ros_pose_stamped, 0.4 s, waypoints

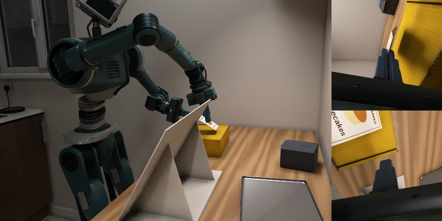R 489 41 157, 26 0 -97, 97 -1 26, 0. L 411 133 146, 96 0 -27, -27 1 -96, 0. Base. Camera 721 -1106 431, -33 92 -20, 94 33 -4
right_pose: {position: {x: 0.4893, y: 0.0406, z: 0.1570}, orientation: {x: 0.704, y: 0.698, z: 0.095, w: 0.090}}
right_gripper: {position: 0.0000}
left_pose: {position: {x: 0.4107, y: 0.1329, z: 0.1461}, orientation: {x: -0.560, y: 0.567, z: -0.425, w: 0.429}}
left_gripper: {position: 0.0000}
base: {forward: 0.0000, left: 0.0000, turn_left: 0.000}

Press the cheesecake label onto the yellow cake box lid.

right_pose: {position: {x: 0.4944, y: 0.0874, z: 0.1400}, orientation: {x: 0.705, y: 0.697, z: 0.096, w: 0.091}}
right_gripper: {position: 0.0002}
left_pose: {position: {x: 0.4082, y: 0.1321, z: 0.1042}, orientation: {x: -0.560, y: 0.568, z: -0.425, w: 0.428}}
base: {forward: -0.0001, left: -0.0001, turn_left: 0.000}
